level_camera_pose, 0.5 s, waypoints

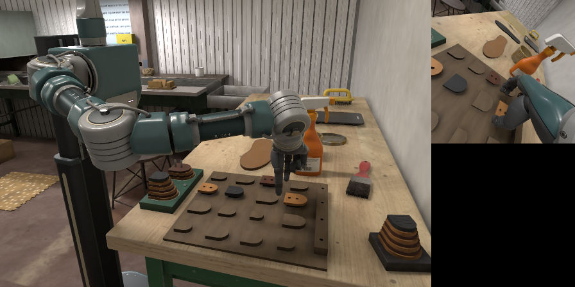R 145 357 679, -1 100 0, 31 0 95, 57, tips 15 10 124, 24 82 125, 6 83 126, -10 40 66, -21 39 60. Camera 1314, -1 35 94, 100 3 0
R536589420499600500531500595057t500500500i500500500m500500500r500500500l500500500

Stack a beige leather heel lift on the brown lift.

R542590417500600499532501595057l499500500
